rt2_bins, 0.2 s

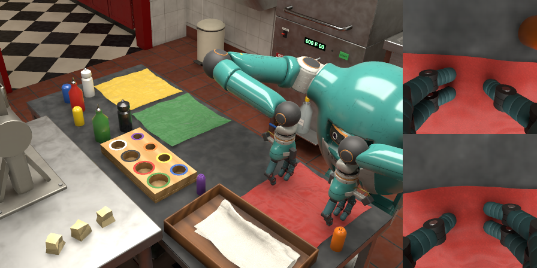R 378 -83 28, -1 0 -100, -100 5 1, 29, tips 0 -23 146, 12 22 146, -12 22 147. L 390 130 27, 1 -1 -100, 100 -5 1, 28, tips 0 23 145, 12 -23 147, -12 -23 146. Base. Camera 1233 515 902, -55 -61 -57, -75 66 0

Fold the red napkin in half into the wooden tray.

0 128 128 125 128 128 128 197 128 128 128 128 128 128 128 128 128 128 128 125 128 128 128 197 128 128 128 128 128 128 128 128 128 128 128 128
